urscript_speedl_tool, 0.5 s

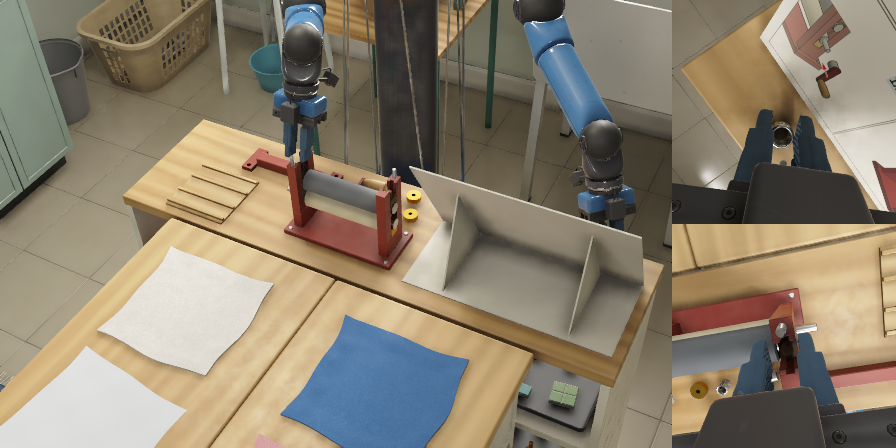R -155 1150 1431, -12 97 -22, -86 0 50, 25. L 445 1309 1271, 11 90 -42, -97 0 -26, 21. Base. Camera 1342, -5 69 73, 100 7 0

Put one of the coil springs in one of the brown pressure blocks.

speedl(in_tool([0.003, 0.000, -0.022, 0.00, -0.01, 0.01]), a=5) # right
rq_move(188) # right
speedl(in_tool([0.009, 0.003, -0.023, 0.00, 0.00, 0.00]), a=5) # left
rq_move(216) # left
set_base([0.000, 0.000, 0.000])
